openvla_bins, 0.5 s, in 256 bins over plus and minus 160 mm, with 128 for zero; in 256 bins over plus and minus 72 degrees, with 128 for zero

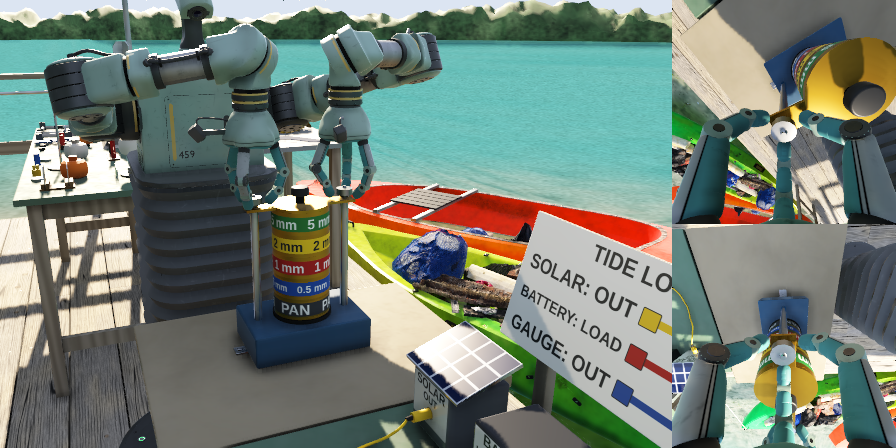R -142 -47 1068, -1 95 31, 18 -30 94, 39, tips 0 -28 147, 24 14 147, -24 13 147. L 15 -65 1128, -1 95 31, -91 12 -39, 39, tips 0 28 146, 24 -13 147, -24 -14 147. Base. Camera 579, 0 -95 -31

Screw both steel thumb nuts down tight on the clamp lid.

128 128 128 128 27 95 71 128 128 128 128 128 128 128 128 128 128 128 128 128 27 95 71 128 128 129 128 128 128 128 128 128 128 128 128
